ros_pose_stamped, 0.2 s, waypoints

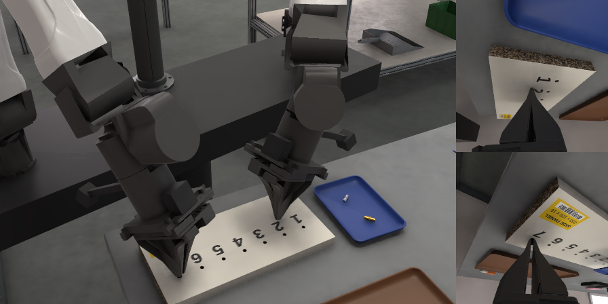R 367 -188 31, 50 18 -85, -34 94 1, 3. L 366 -13 29, 8 -52 -85, 98 18 -2, 0. Camera 756 -372 522, -67 46 -59, 58 82 -2
right_pose: {position: {x: 0.3666, y: -0.1882, z: 0.0309}, orientation: {x: -0.163, y: 0.947, z: 0.050, w: 0.271}}
right_gripper: {position: 0.0034}
left_pose: {position: {x: 0.3658, y: -0.0133, z: 0.0295}, orientation: {x: 0.615, y: 0.740, z: -0.181, w: 0.202}}
left_gripper: {position: 0.0000}

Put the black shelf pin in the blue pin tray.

right_pose: {position: {x: 0.3666, y: -0.1882, z: 0.0325}, orientation: {x: -0.163, y: 0.947, z: 0.050, w: 0.271}}
right_gripper: {position: 0.0000}
left_pose: {position: {x: 0.3658, y: -0.0132, z: 0.0296}, orientation: {x: 0.615, y: 0.740, z: -0.181, w: 0.202}}
